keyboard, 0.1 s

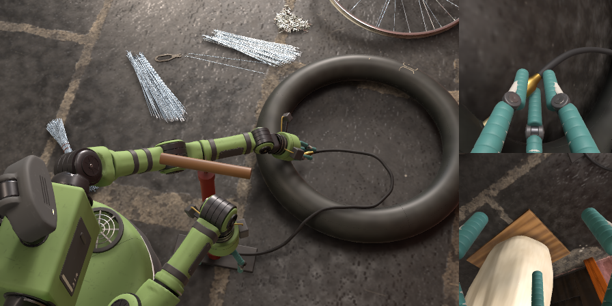R -56 1566 648, 0 100 0, 21 0 98, 102. L 205 1931 1146, 68 70 23, 66 -71 23, 19. Camera 2007, -2 86 51, 100 2 0

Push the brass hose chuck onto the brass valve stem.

L> a1 r1 x19
